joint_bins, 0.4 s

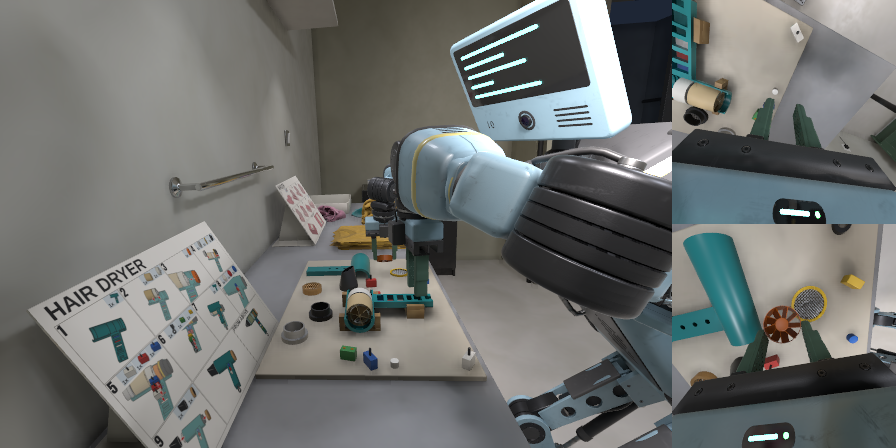R joints 142 44 -106 106 -83 89 -38, 515 -243 80, 1 -12 -99, -99 -13 1, 47. L joints 149 47 -93 118 -67 95 -91, 428 193 180, -1 0 -100, -29 96 0, 28. Torso joints 290. Base. Camera 441 748 424, 21 -95 -23, -98 -21 -5

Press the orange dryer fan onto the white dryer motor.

97 121 166 95 185 77 99 86 116 70 121 114 119 102 149 60 129 128 128 128
